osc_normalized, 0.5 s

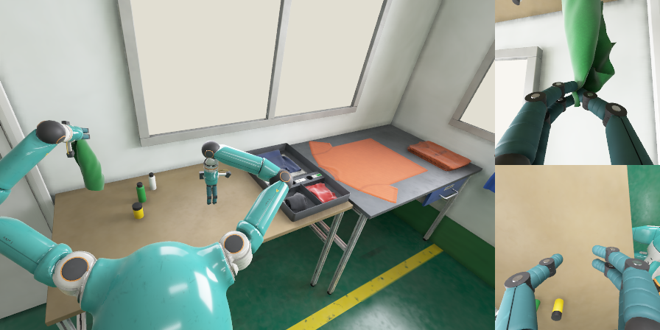R 425 -190 971, -1 0 -100, -100 2 1, 44, tips 0 -31 145, 12 30 147, -12 30 146. L 591 300 1208, 88 1 -48, -1 100 0, 0, tips 0 5 146, 12 -8 146, -12 -7 147. Base. Camera -444 -77 1727, 80 -24 -55, -24 -97 8

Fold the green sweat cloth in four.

[0.000, 0.000, 0.000, 0.000, 0.000, 0.000, 0.31, 0.000, 0.000, 0.000, 0.000, 0.000, 0.000, 0.000, 0.000, 0.000, -0.015, 0.001, 0.017, -0.002, -0.018, 0.003, 1.00, 0.000, 0.000, 0.000, 0.000, 0.000, 0.000, 0.000, 0.000, 0.000, 0.000, 0.000, 0.000]
